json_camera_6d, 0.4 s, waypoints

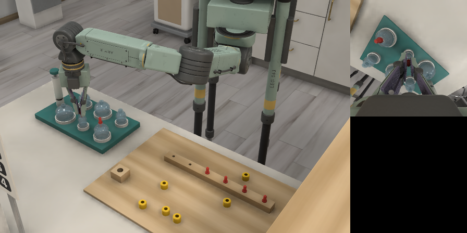R -298 -25 1376, 0 81 58, -100 4 -5, 7. Camera 883, 0 -81 -58
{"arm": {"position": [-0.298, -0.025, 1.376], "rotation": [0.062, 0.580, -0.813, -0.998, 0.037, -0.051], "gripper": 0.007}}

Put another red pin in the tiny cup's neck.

{"arm": {"position": [-0.298, -0.025, 1.376], "rotation": [0.063, 0.580, -0.812, -0.998, 0.036, -0.051], "gripper": 0.021}}
